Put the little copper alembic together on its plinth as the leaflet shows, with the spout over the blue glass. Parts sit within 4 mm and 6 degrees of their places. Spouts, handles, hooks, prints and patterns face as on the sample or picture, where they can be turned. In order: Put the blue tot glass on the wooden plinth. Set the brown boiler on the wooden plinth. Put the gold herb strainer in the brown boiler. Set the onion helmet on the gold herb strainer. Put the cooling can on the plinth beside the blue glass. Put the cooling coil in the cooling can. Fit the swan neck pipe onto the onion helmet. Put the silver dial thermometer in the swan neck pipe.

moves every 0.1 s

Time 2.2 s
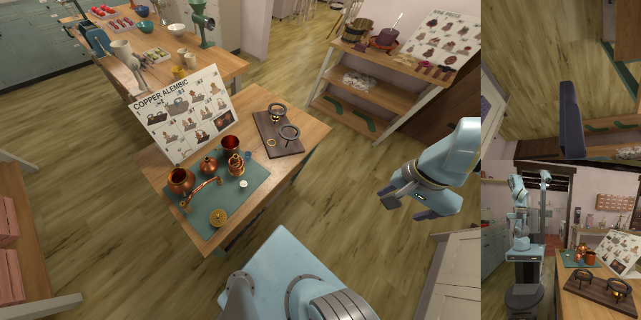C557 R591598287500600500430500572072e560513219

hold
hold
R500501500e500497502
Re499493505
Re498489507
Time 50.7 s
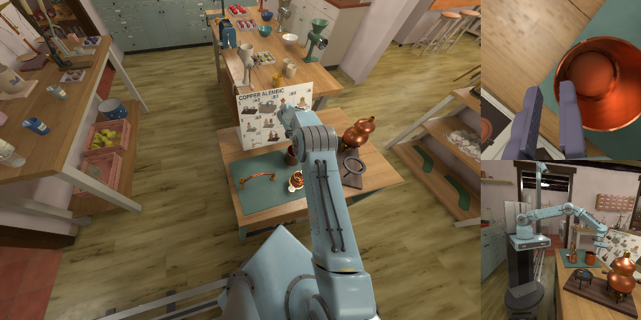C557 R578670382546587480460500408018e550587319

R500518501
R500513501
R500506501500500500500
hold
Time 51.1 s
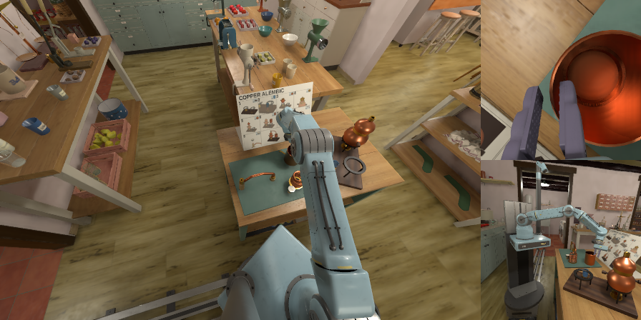C557 R578674382546587480460500408018e550591321

hold
R500500500500500500482
hold
hold
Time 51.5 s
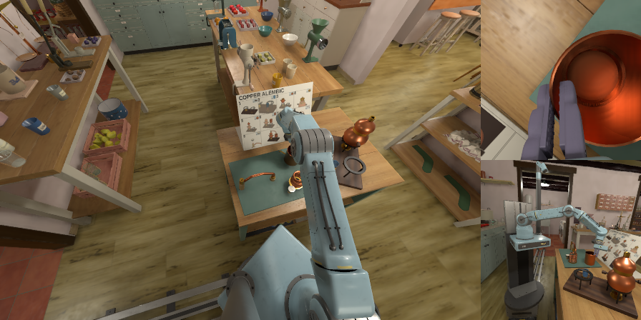C557 R578674382546587480460500408006e550591321

hold
hold
hold
hold
hold
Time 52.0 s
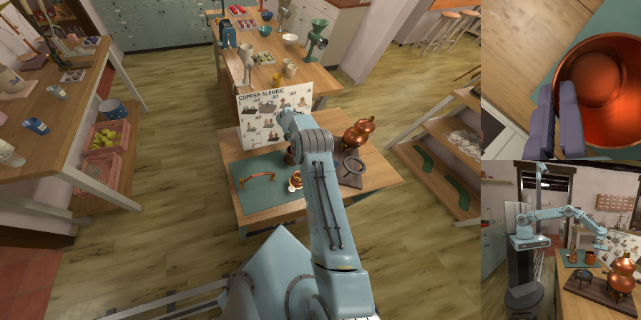C557 R578674382546587480460500408005e550591321

R502491499
R505481499500499500500
R517470496500497500500
R529465493499494500500
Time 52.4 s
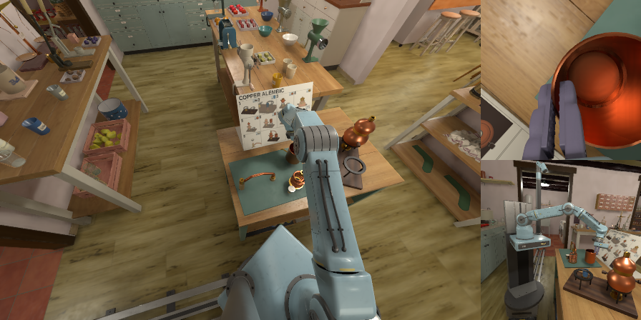C558 R581667381547587481462501408005e552585319

R543465490499492500500
R549470487500491501500
R553476486500490501500
R555479486499489500500
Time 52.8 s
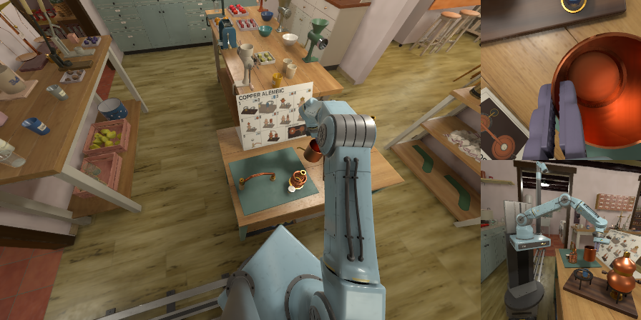C557 R601655376548587488475500403005e562570313

R555482485499489500500
R555484485500489500500
R556485485500489500500
R556488485499489500500
